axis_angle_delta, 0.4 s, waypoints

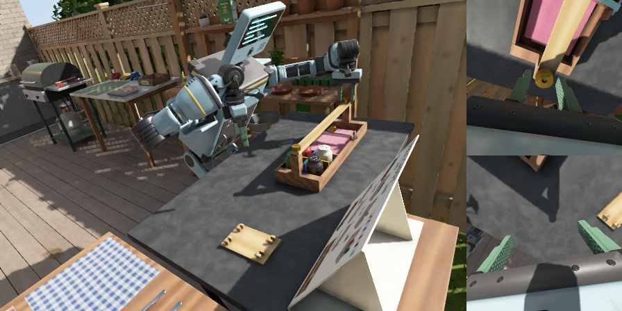R 388 -329 1014, 0 -1 -100, 77 -64 1, 110. L 541 239 964, -1 0 -100, -99 -15 1, 42. Base. Camera 990 -1011 1425, -61 64 -47, 77 62 -17

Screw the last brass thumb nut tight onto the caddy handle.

right position: 0.0 0.0 0.0; rotation: 0.71 0.02 0.71 0.8
left position: -0.1 0.0 0.0; rotation: 0.01 0.00 1.00 46.6
